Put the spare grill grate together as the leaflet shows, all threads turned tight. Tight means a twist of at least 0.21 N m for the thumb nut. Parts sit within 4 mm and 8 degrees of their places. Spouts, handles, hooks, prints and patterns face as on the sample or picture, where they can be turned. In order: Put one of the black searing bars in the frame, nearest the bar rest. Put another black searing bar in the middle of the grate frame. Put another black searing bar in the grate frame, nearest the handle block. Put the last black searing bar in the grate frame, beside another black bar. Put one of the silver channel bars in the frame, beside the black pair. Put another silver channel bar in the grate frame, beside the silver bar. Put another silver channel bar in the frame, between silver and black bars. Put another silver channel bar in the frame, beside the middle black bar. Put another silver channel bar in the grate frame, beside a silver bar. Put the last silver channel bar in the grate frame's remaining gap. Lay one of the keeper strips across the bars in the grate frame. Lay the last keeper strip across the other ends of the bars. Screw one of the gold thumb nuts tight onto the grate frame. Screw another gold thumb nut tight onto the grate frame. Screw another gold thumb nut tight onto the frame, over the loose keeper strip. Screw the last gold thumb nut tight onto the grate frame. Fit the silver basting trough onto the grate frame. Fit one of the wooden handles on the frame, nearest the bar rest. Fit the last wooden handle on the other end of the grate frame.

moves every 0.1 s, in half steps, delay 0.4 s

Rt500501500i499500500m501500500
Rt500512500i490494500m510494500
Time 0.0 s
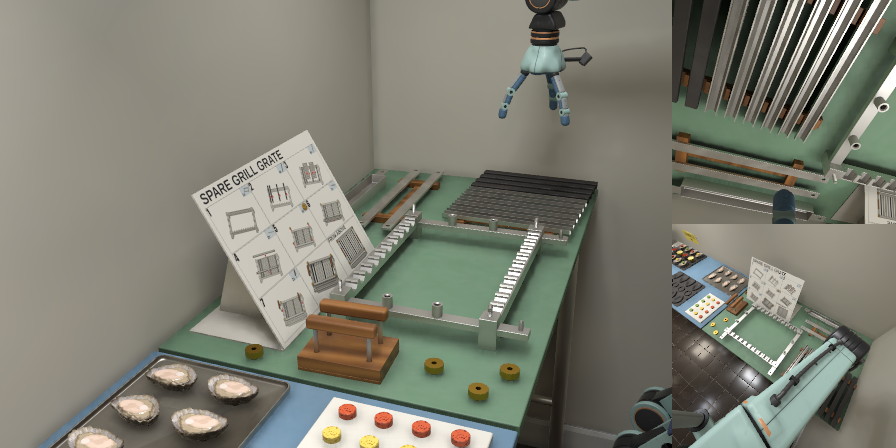C522 R610603655499600500442500418142t500418647i571541647m429541647e676520602

hold
Rt500510499i491495499m509495499
Rt500507499i491495499m509495499
Rt500506500i490495500m510495500
Rt500505500i490494500m510494500
Rt500506500i489494500m511494500
Rt500507500i490494500m510494500
Rt500508500i490494500m510494500
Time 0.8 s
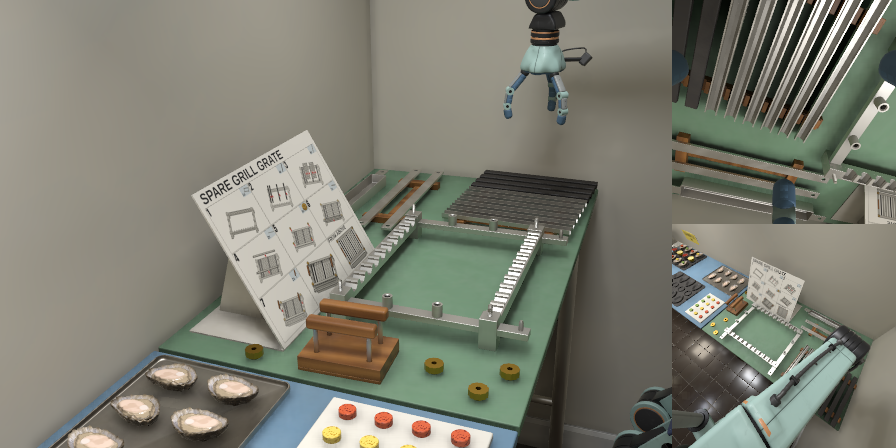C522 R610603655500600500442500418114t500434646i556532646m444532646e676520602

Rt500509500i490494500m510494500
Rt500509500i490494500m510494500
Rt500509500i490494500m510494500
Rt500511500i491495500m509495500
Rt500512500i496497500m504497500
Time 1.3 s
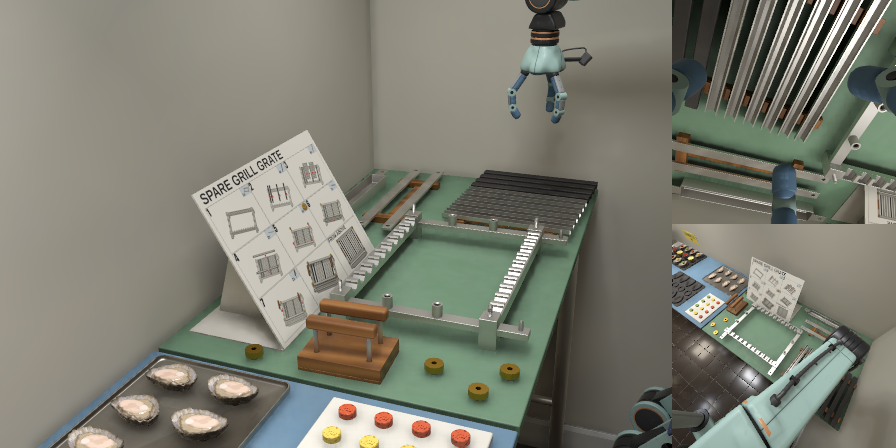C522 R610603655500600500442500418083t500444647i540524647m460524647e676520602

Rt500512500i497498500m503498500
Rt500501500i498499500m502499500
Rt500506499i489494497m511494497
Rt500505500i499500500m501500500
Rt500508499i494496498m506496498
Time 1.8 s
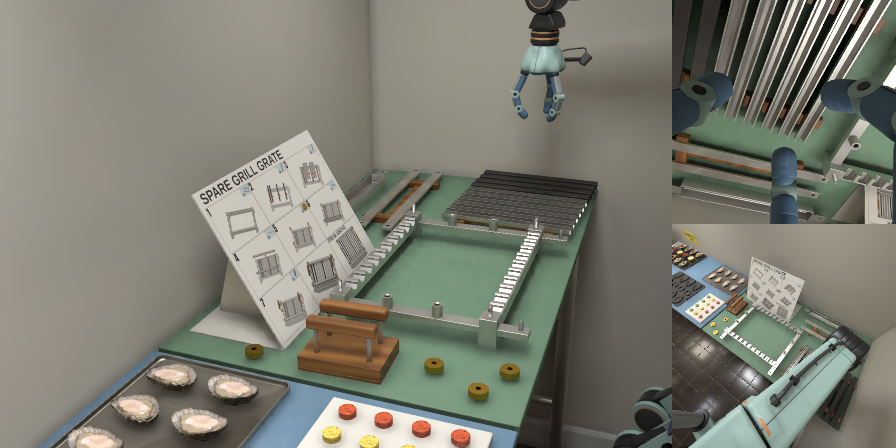C522 R610603655500600500442500418054t500461647i529516647m471516647e676520602

Rt500502500i504502501m496502501
hold
hold
hold
hold
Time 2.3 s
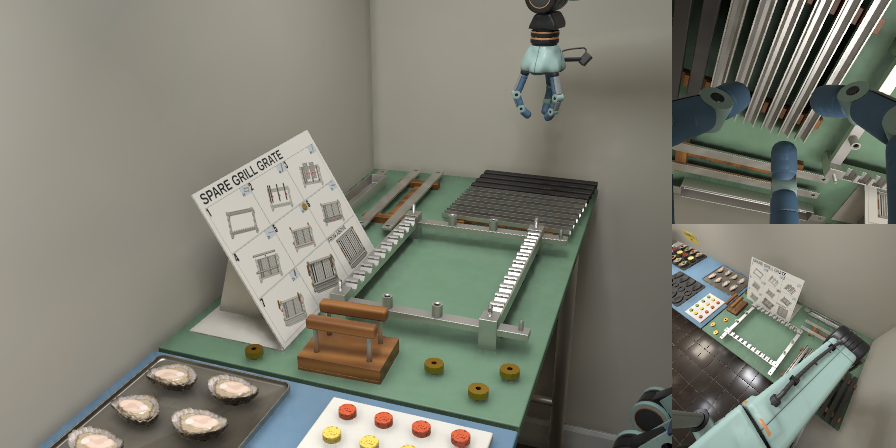C522 R610603655500600500442500418038t500470646i522513645m478513645e676520602

B501500501
B504501509
B509504523
B515507539
B520509552
R497500500 B524511561
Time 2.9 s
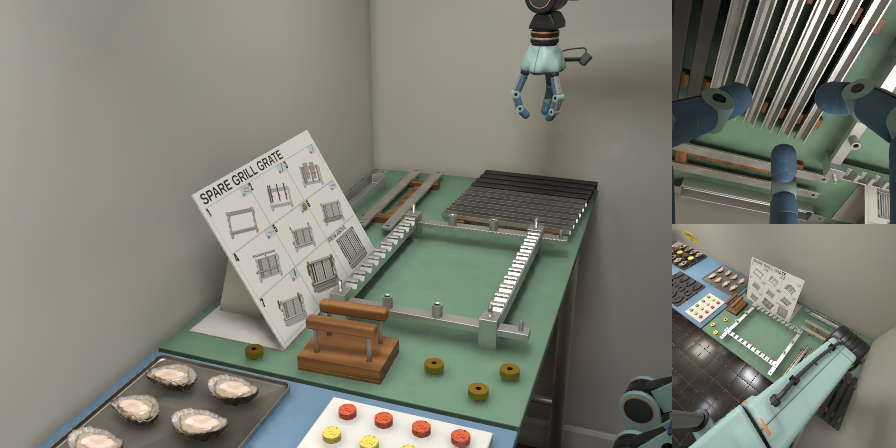C522 R610603655499600500442500418044t500470646i526515646m474515646e675520602

B527512567
B528513570
B527513569
B525512565
B522510556
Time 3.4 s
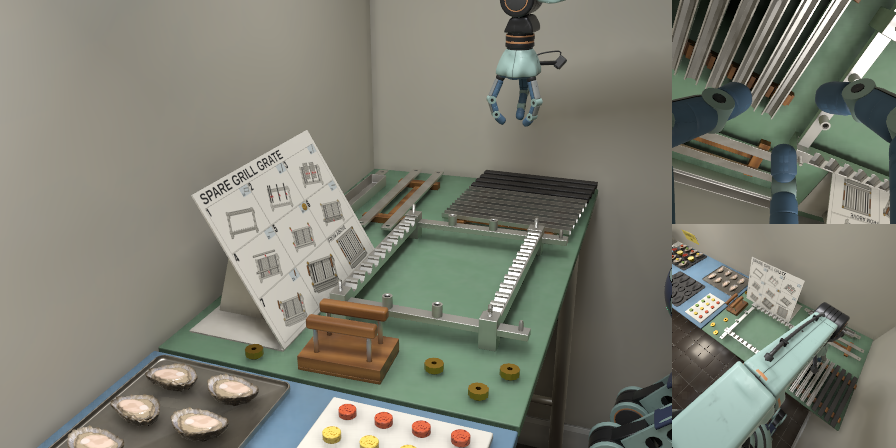C522 R589602642499600500458500409045t500469646i526515646m474515646e661520601

B518508546
B513506534
B506503517
hold
hold
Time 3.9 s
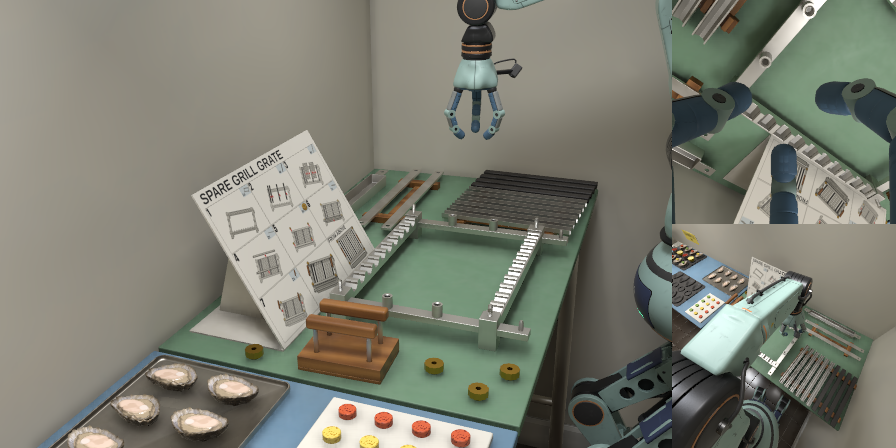C522 R565603618500600500481500402045t500469646i526515646m474515646e646520597

hold
hold
hold
hold
R507504511500510500500
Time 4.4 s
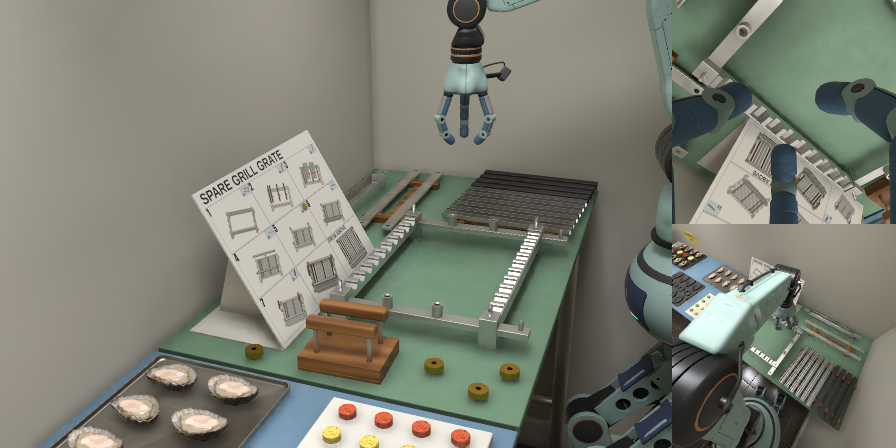C522 R562602613499600500486500401045t500469646i526515646m474515646e644520596

R517512524500524500500
R528520541500542500500
R540526556500558500500
R550532569501570498500
R553536577501578498500
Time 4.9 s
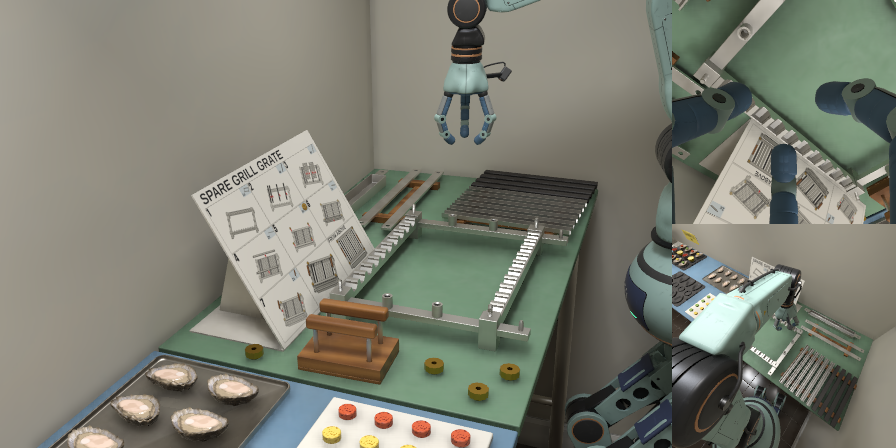C522 R562603615499600500480500402045t500469646i526515646m474515646e645520596

R555538581501584498500
R556536580501582498500
R556538580501582498500
R555538578503580497500
R555538581503582497500
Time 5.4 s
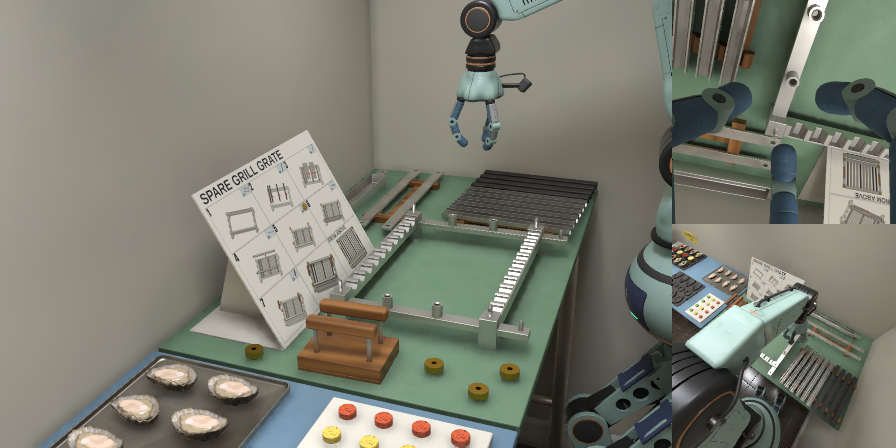C522 R574612632500600500427500432045t500469646i526515646m474515646e647520596

R553536580501582498500
R555536578501582498500
R556538580501582498500
R555538581501582498500
R555538581501582498500
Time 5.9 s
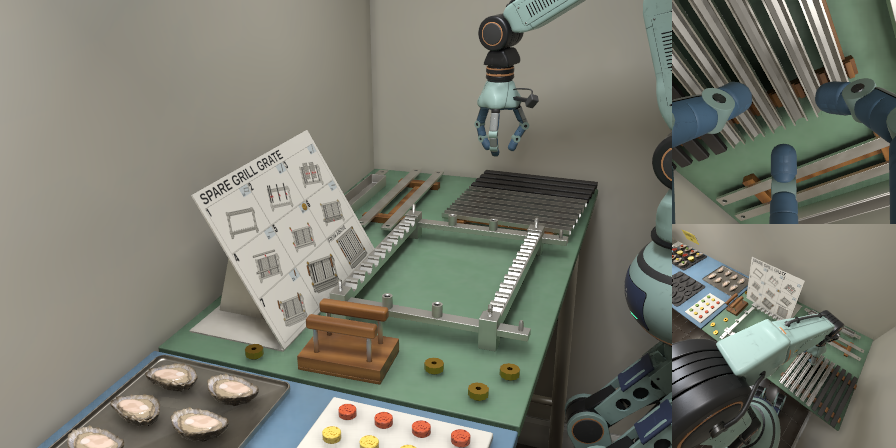C522 R589622654501600499400501503045t500469646i526515646m474515646e644521602

R555538581501582498500
R555538578501580498500
R555538578501580498500
R556538580500582500500
R556538580500582500500
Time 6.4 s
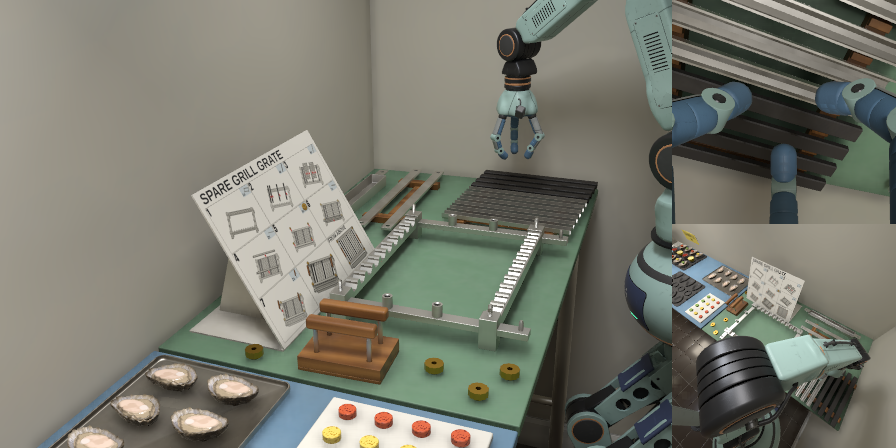C522 R604632677501600498432502573045t500469646i526515646m474515646e639525616

R555538578500582497500
R550534572500574497500
R543530561501564498500
R531522544503546500500
R500500500500500500500
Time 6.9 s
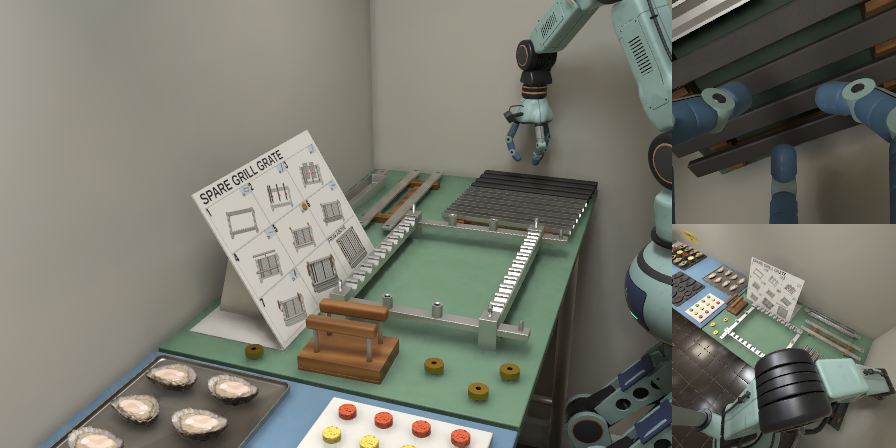C522 R619643699499600496502504600045t500469646i526515646m474515646e639532634

hold
hold
hold
hold
R500500500i499500500m501500500
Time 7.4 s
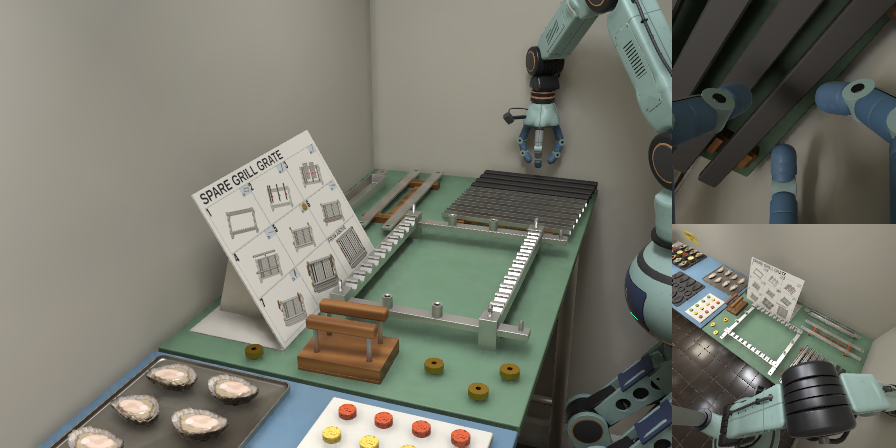C522 R625647707499600497534503594045t500469646i526515646m474515646e640535639

R498502496499502502500t500504500i496498500m504498500
R495504491499508502500
R493506484499514502500t500504500i496498500m504498500
R492506478500516500500t500501500i499500500m501500500
R492506481500514500500t500504499i494496498m506496498
R493504486500510500500t500502500i499499500m501499500
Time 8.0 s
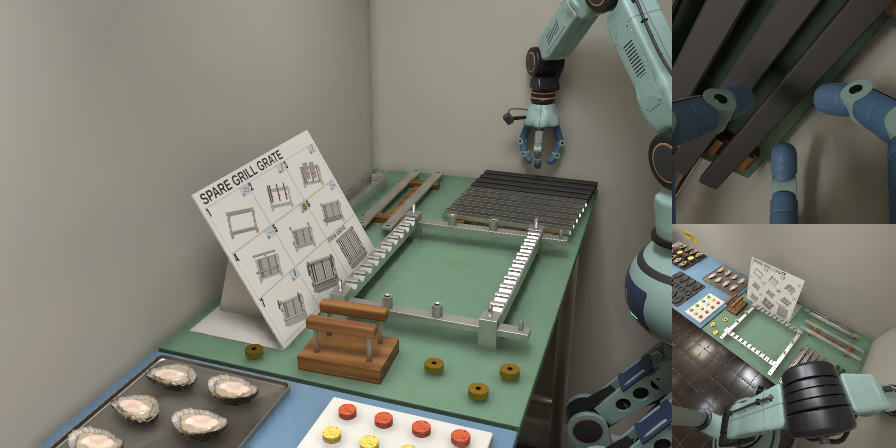C522 R625647707499600497536503593039t500472646i524514646m476514646e640535639

R495502493t500504499i494496498m506496498
Rt500500501i501501501m499501501
Rt500503500i496498499m504498499
Rt500499501i503502501m497502501
R501502498
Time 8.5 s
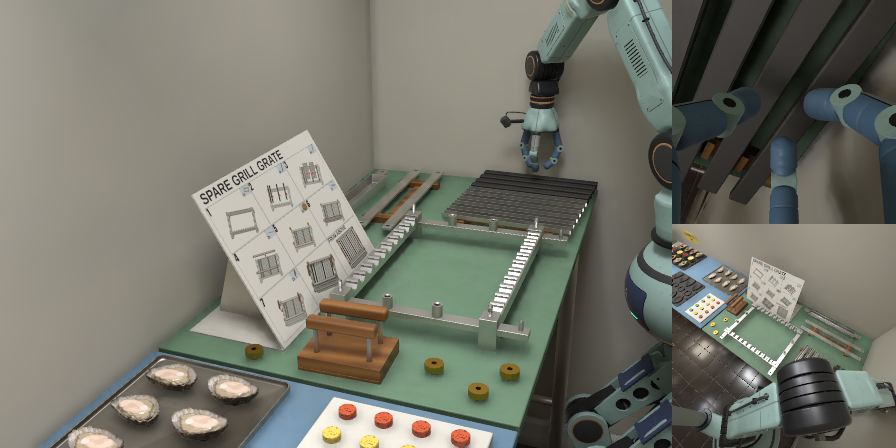C522 R623649702499600498546503589029t500476646i519511645m481511645e639534637

R501514496
R499526494
R499528494
R499524494
R500518497503500500500
R501514498
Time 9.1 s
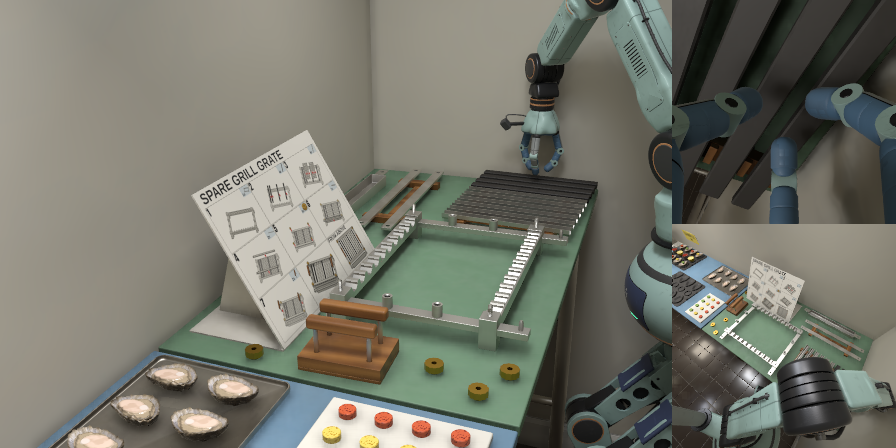C522 R623652702499600497546503589032t500476647i521512646m479512646e639535638

R500508500
hold
hold
hold
Rt500490500i509505500m491505500
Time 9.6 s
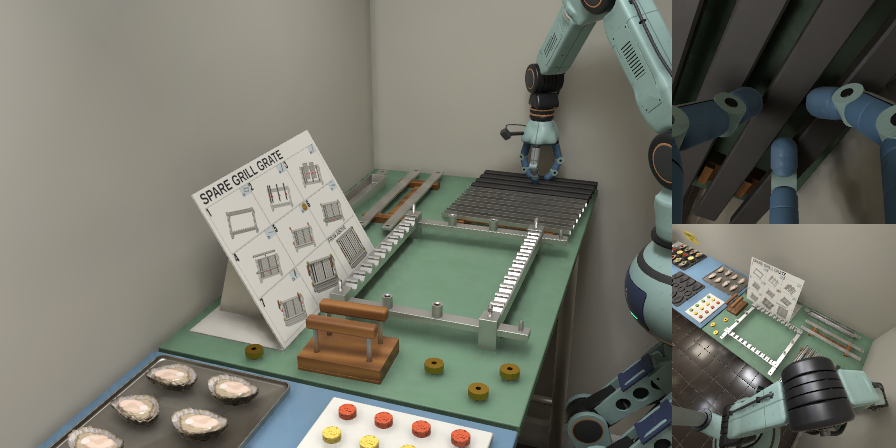C522 R623656701499600499546502589032t500476647i521512646m479512646e638536639

R502502501
Rt500492500
Rt500493501i505504501m495504501
R500504500t500493501
R500506500t500493502i504504502m496505502
Rt500493501i505505502m495505502
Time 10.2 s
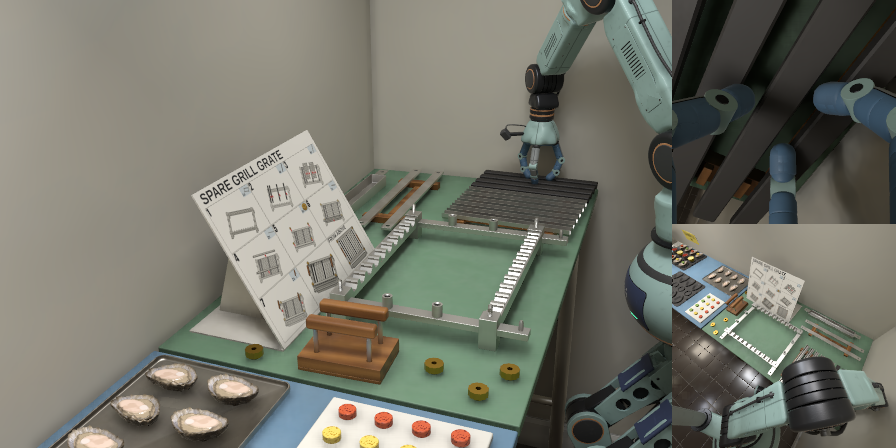C522 R623656701499600499546502589044t500471646i527514645m473514645e638536639

R500508503t500493501
Ri505505502m495506502
Rt500493502i505506502
Rt500493502
Ri505507502m495507502
R500508500t500493502m494507502
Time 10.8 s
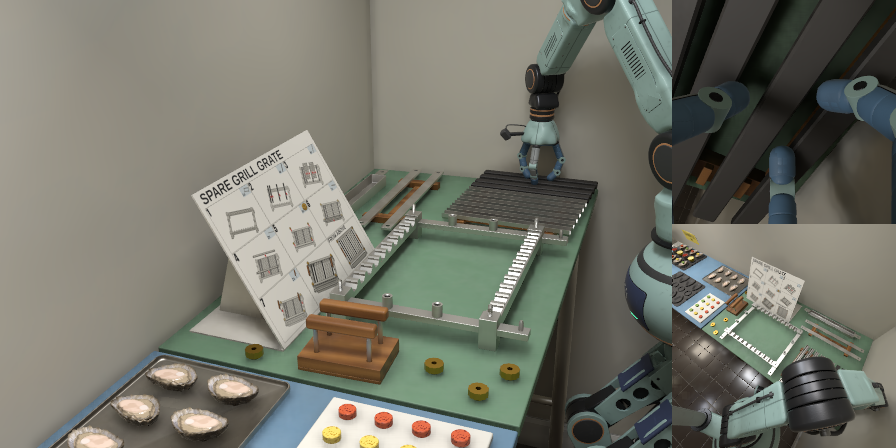C522 R623656701499600499546502589048t500467646i528515646m472515646e638536639

Rt500496502i501503501m498504502
R500506500t500502501i496499500m503499501
R498504499t500504500i495498500m504498500
Rt500505500m506497500
Rt500505500i495497500m505497500
Rt500501500i498499499m502499499
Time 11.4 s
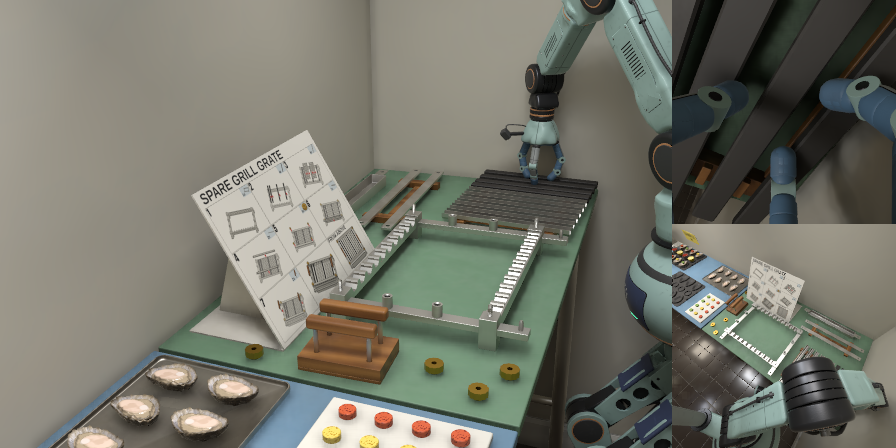C522 R623656701499600499546502589049t500468647i529516647m472516647e638536639

Rt500506498i491495497m509495497
R500504500t500501499i498499499m503499499
R500508500t500505499i494496498m507496498
R500510500t500508498i491495497m510494496
R500510500t500504499i495497498m505497498
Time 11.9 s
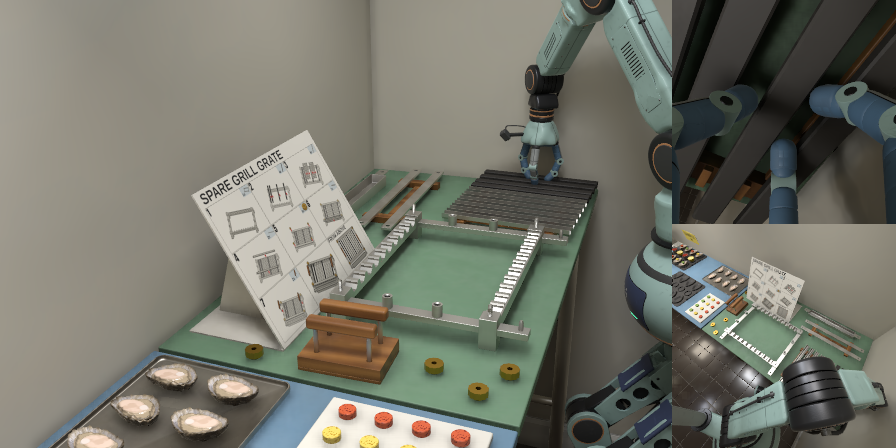C522 R623657701499600499546502589034t500474646i521512646m479512646e638536639

R501510498t500502500i499499500m501498500
Rt500501500i503499501m498499501
Rt500501500i504500501m496499501
Rt500500499i504500501m496500501
hold
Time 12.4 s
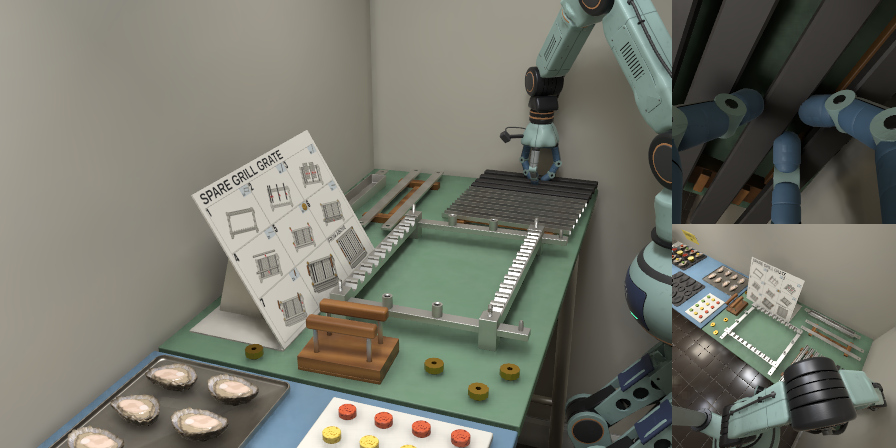C522 R623658701499600499546502589023t500477646i515511644m486511644e637537640

Rt500506498i493495497m507495497
Rt500514495i483490491m517489490
Rt500521490i475486484m525485483
Rt500521490i481487487m519486486
R499502502497500500500t500525488i489487492m512487491
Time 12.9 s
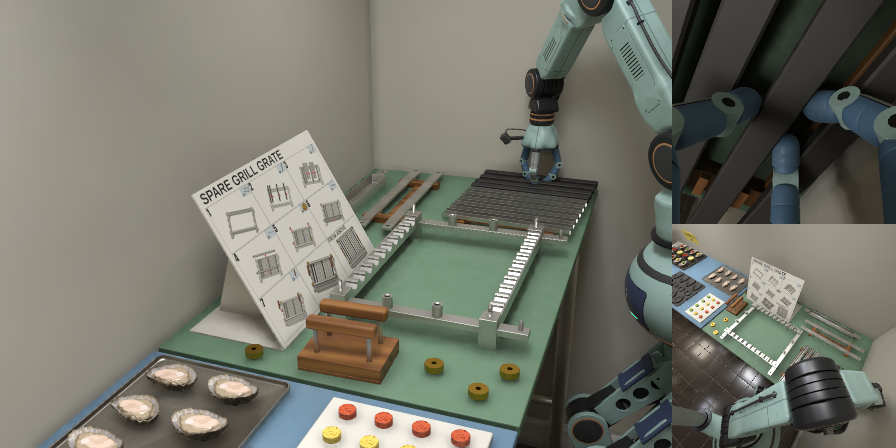C522 R623659701499600499546502589027t500476645i517511645m484511645e637537641

R499502502496500502500t500523489i487487491m514487490
R500502500496500502500i487487490
R500504500496498502500
R500504500496500502500
R502504501496502502500
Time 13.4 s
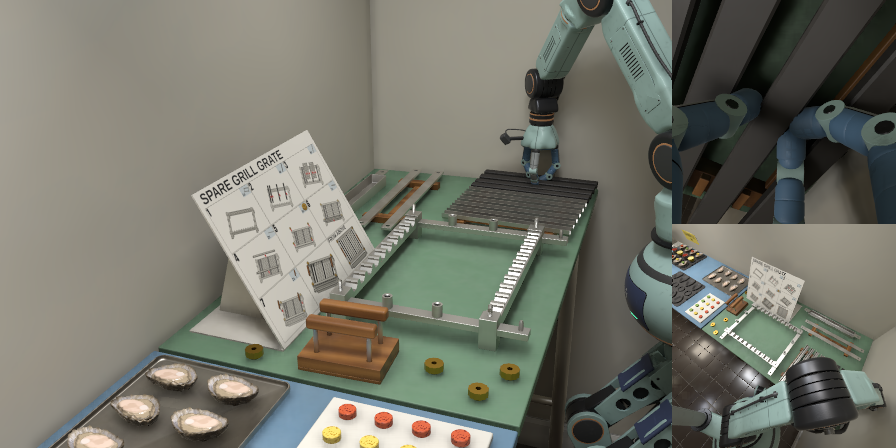C522 R623659701498600497546504589013t500477646i506509641m494509641e637537641

R502504501496500502500
R500504500496498502500
R500504500
hold
R500504500500502500500
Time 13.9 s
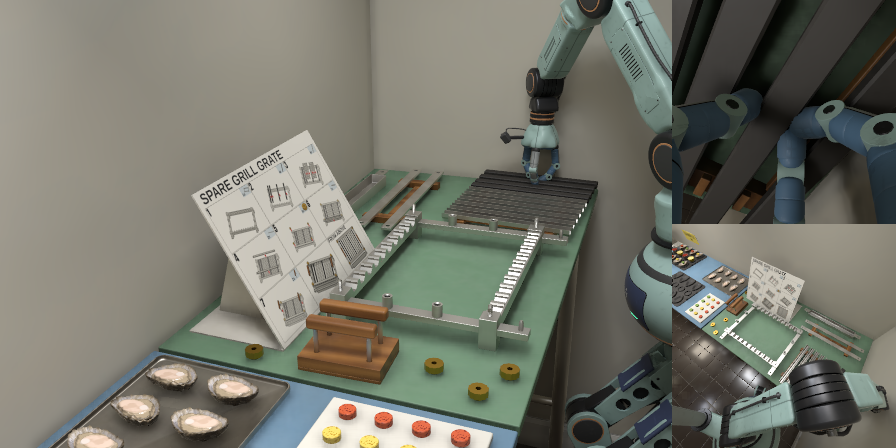C522 R623659701496600493546508589013t500477646i506509641m494509641e638538643

hold
hold
hold
hold
hold
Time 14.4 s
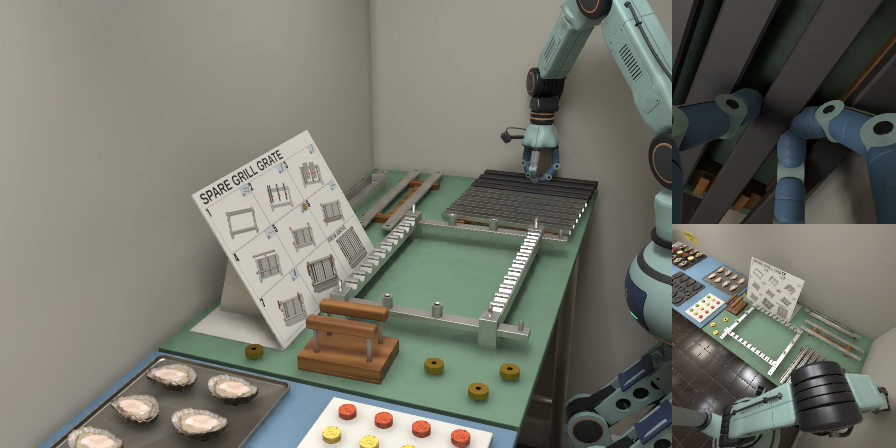C522 R623659701496600492546509588013t500477646i506509641m494509641e638539644

R500496500
R500484500
R500470500
R500458500
R498444499
R496424499
R471426484
R438442465500498500500
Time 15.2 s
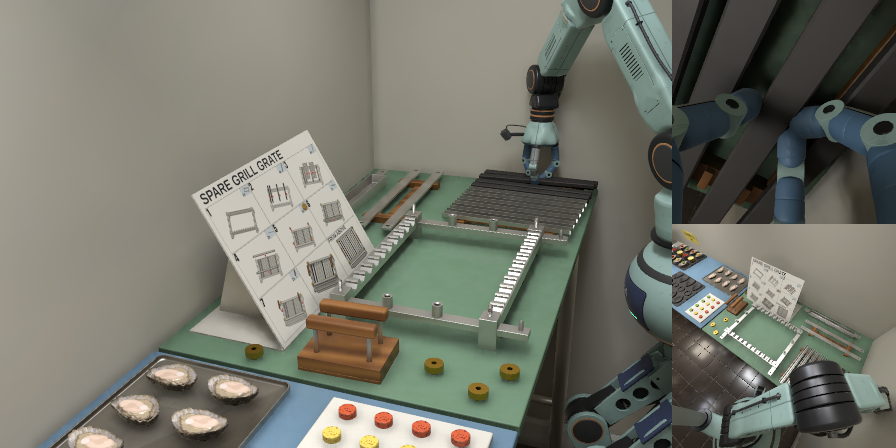C522 R623656701496600492546509588013t500477646i506509641m495509641e639537641

R414468453
R407486450
R407496450
R405498448499498502500
R404498447
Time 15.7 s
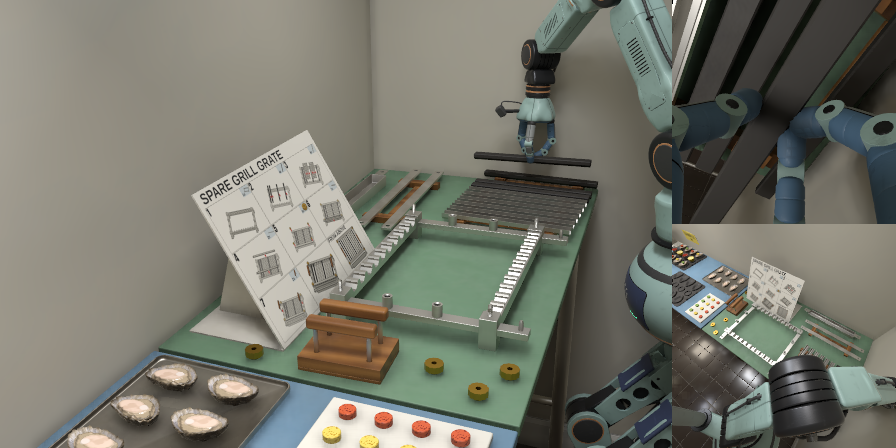C522 R614640696496600492545509589013t500477646i506509641m495509641e637531630

R404496447
R408496448
R407496447499498502500
R409496444
R414496438
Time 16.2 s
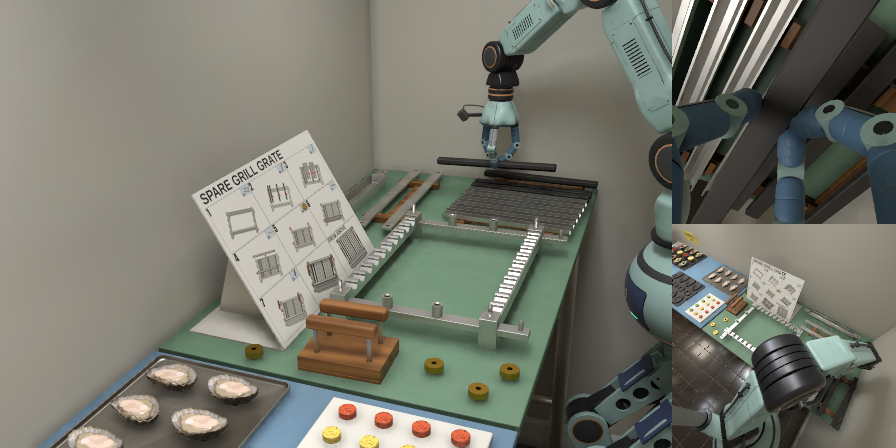C522 R588639681497600492544509589013t500477646i506509641m495509641e629532624

R425496428500498503500
R435496418
R457496408500498500500
R476494400
R501494395499498502500
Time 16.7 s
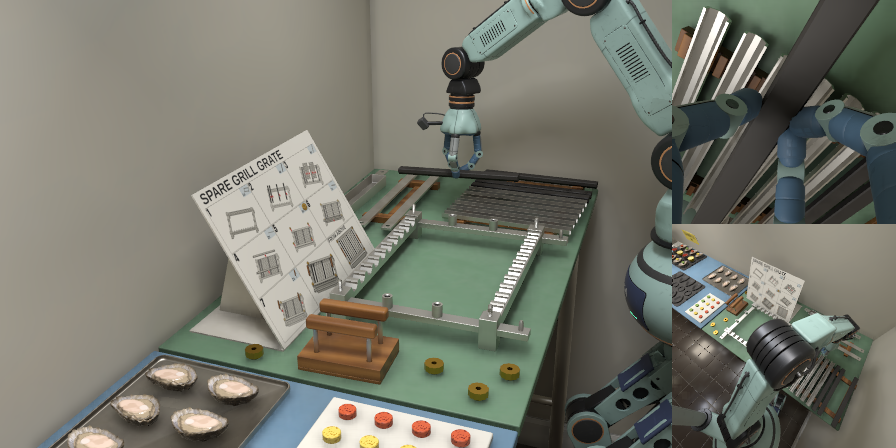C522 R563639665497600492544509590013t500477646i506509641m495509641e621534619

R525496397
R537496401
R542498405
R536510418
R532524433498498499500
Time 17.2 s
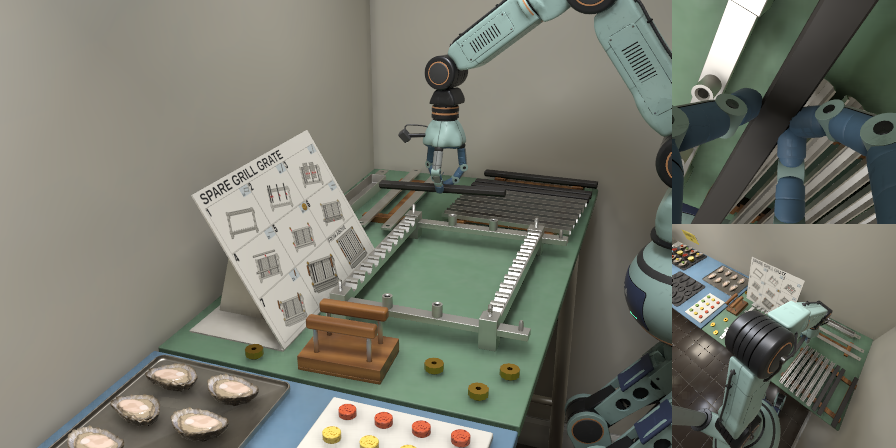C522 R556639638496600492542508590013t500477646i506509641m495509641e624529608

R519530458
R508528481
R504518495
R502506501499500502500
hold
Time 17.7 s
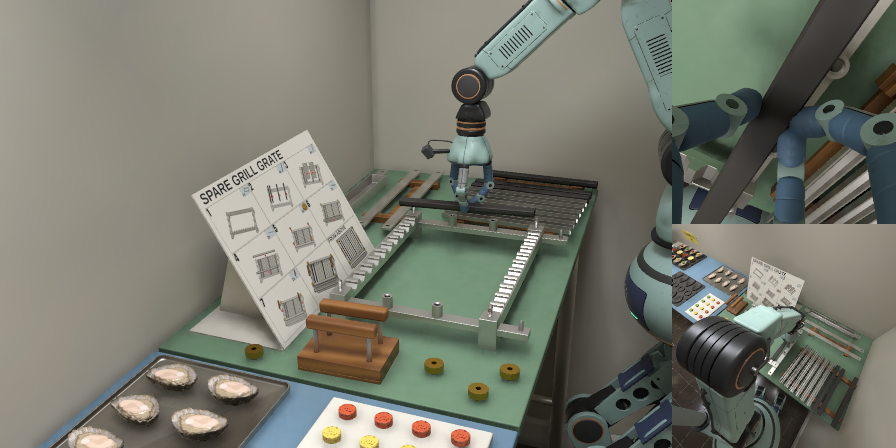C522 R566643616497600492541508591013t500477646i506509641m495509641e630525601

R500496500
hold
R500500500499502502500
R498504499498502506500
R498508499498502506500
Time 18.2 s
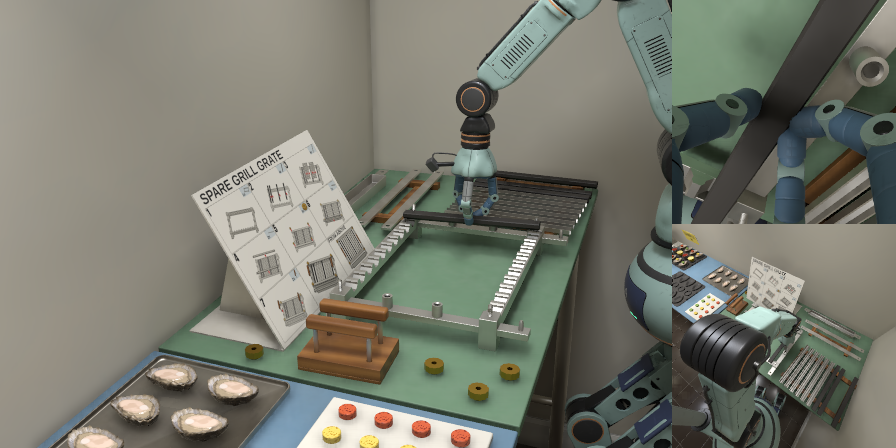C522 R566647615496600492541509591013t500477646i506509641m495509641e629526601

R500510500499502504500
R498510499
R501510498
R500508500
R500508500
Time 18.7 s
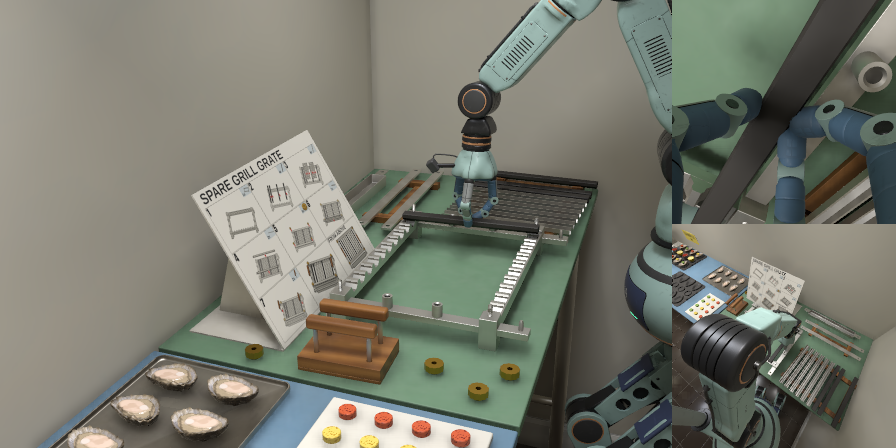C522 R566649615493599491542511590013t500477646i506509641m495509641e629526601

R500504500
hold
hold
R500500500t500516493i491491493m509491493
Rt500504499i498498499m502498499
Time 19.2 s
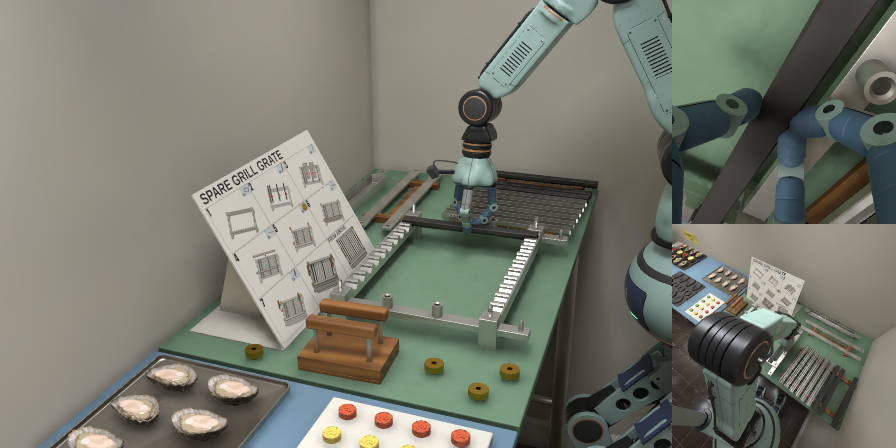C522 R566653615493599491542512590013t500477646i506509641m495509641e626527602

R500494500t500498500i501501500m499501500
R502488501t500497500i503502500m497502500
R503482503t500494499i508504501m491504501
R506480505t500491500i513505503m485505503
R518484525t500496500i514504504m485504504
R532490549503500497500i511502503m489502503
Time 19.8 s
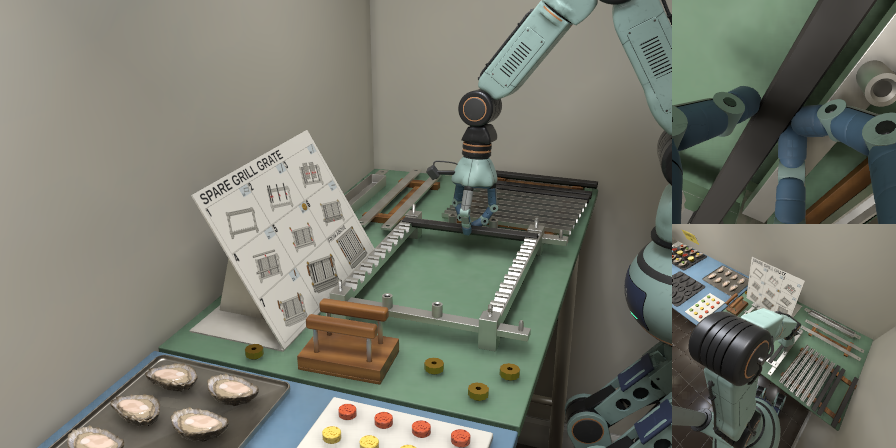C522 R566652615492599491542512590018t500474646i508510642m493510642e627527602

R545496571505502497500i507501502m493501502
R552500581507502495500i504501501
R557500588507500495500
R558500587507500495500
R558500587508502496500
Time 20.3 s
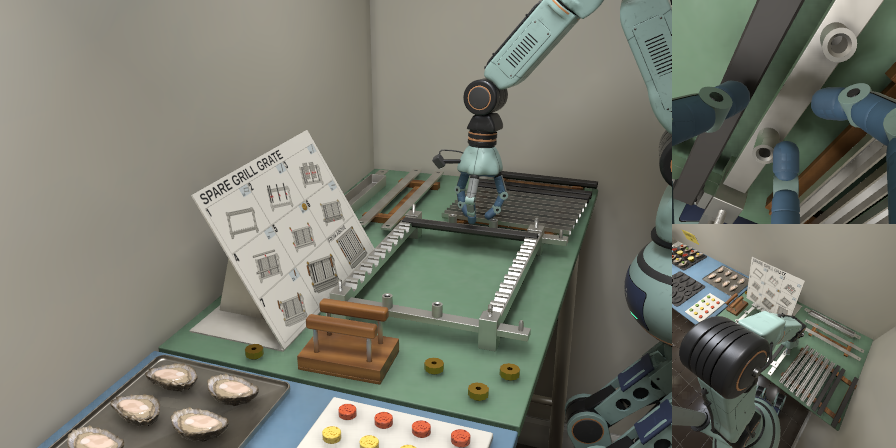C522 R572648625493599492543510590043t500468646i524515646m476515646e632525603

R559500589509502495500m499500500
R559502589508500494500
R557502588507500495500
R557502588507502495500
R559500589509502495500
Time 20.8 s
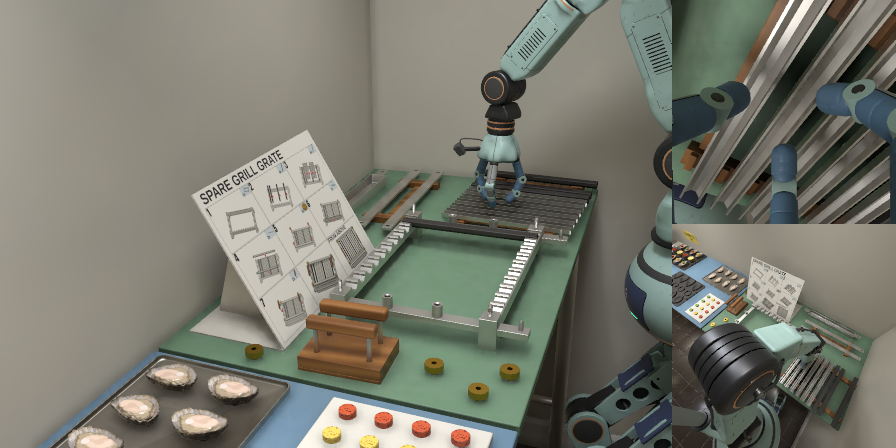C522 R588648649497600498544503590045t500469646i526516646m474515646e635525608

R559500589509500495500
R556500587507500495500
R557502588507502495500
R559502589509502495500
R556500587509500495500
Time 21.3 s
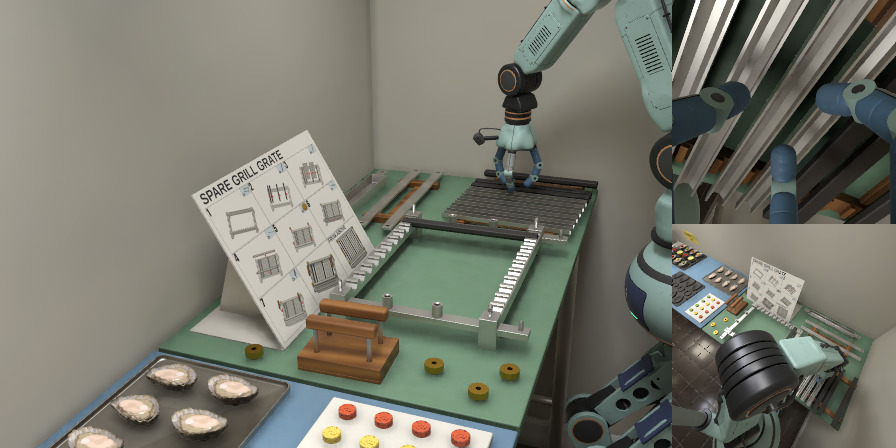C522 R604648673501600504545496589046t500469646i526516646m473515646e636526616

R556500587507500495500
R552502581507500495500
R544502570507500495500
R532500549
R520500529504502498500
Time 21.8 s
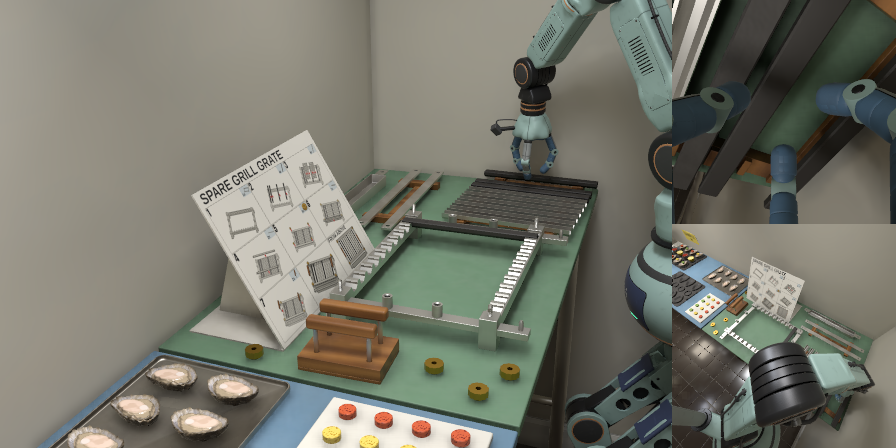C522 R621648700505599510545489589046t500469646i526516646m473515646e637530628

R510500516
R502500504
hold
hold
R498514499m501500500
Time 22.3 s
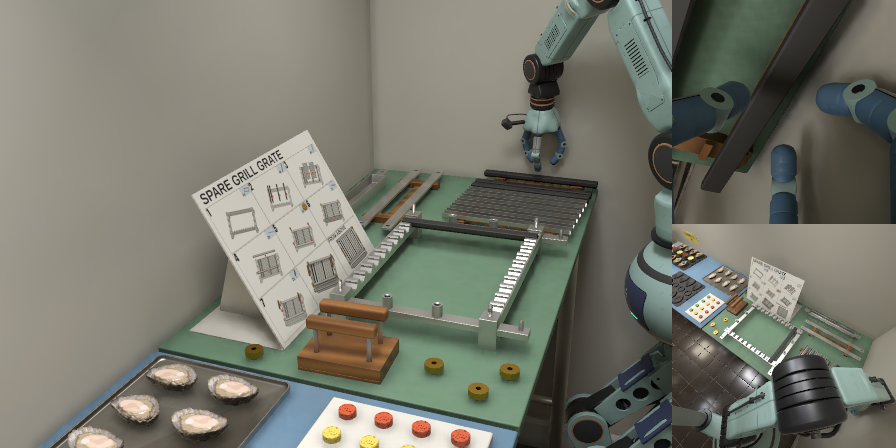C522 R627648710507599513545485588046t500469646i526516646m473515646e639533635

R497528500t500503500i496497499m505497499
R499534502t500499500i501500500m501500500
R499530502500502500500t500503499i496497499m504498499
R499524502t500500501i502501501m498501501
R500518500t500500501
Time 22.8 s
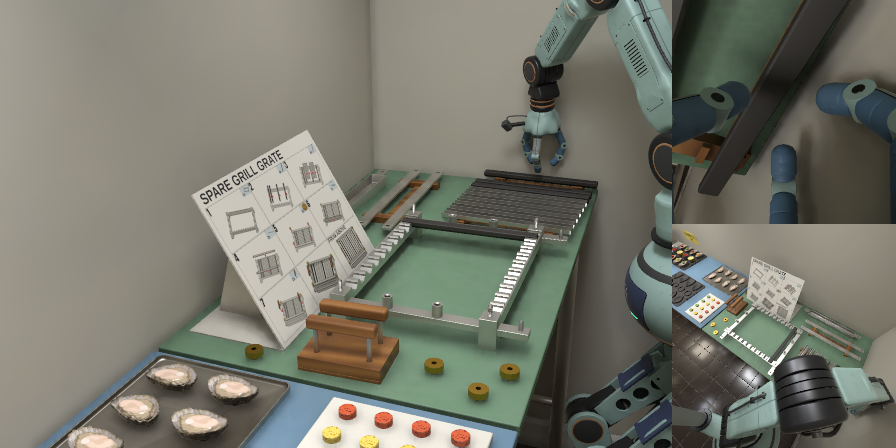C522 R627651710507599514545485588044t500469646i525515646m474515646e638534637

R500516500i502501501
R500516500
R500510500
hold
hold
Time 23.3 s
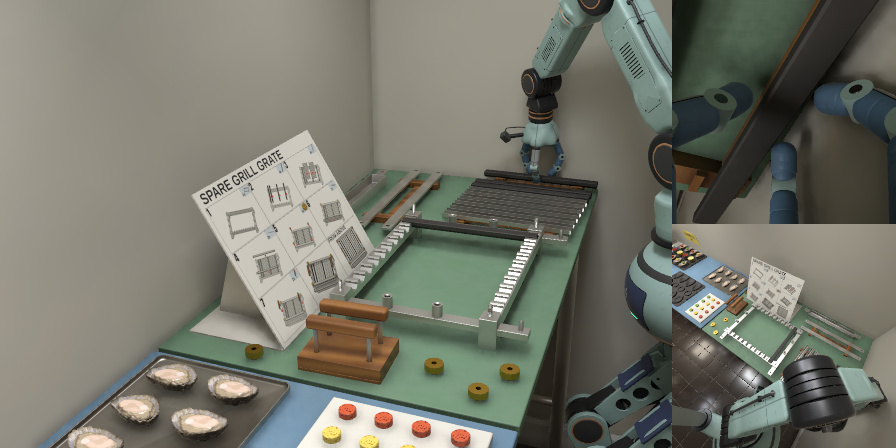C522 R626658710507599513546485587044t500470647i526515647m474515647e637537640

Rt500506500i495497500m505497500
hold
Rt500506500i495497500m505497500
Rt500506500i495497500m506496500
Rt500506499i495497499m506496499
Rt500501499i495496499m506496499
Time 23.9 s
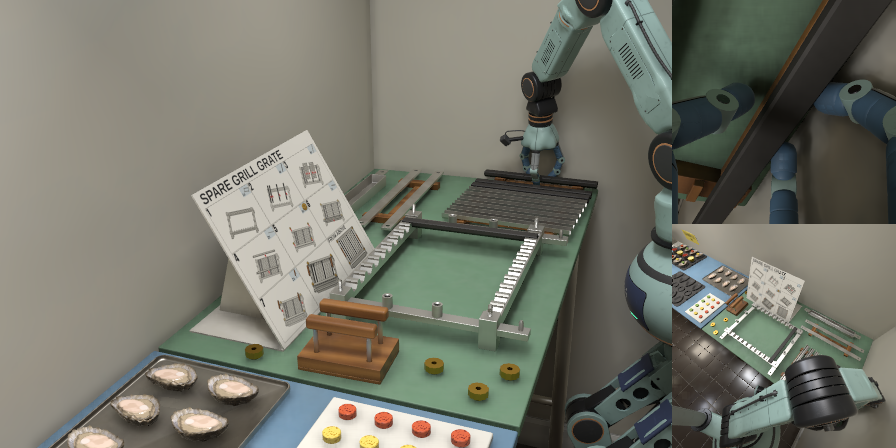C522 R626659710507599514546485587037t500474647i523514647m477514647e636537641

Ri495496499m507495499
hold
Ri495496500m506495499
Rt500501500i495496500m506494499
Ri495496500m507494499
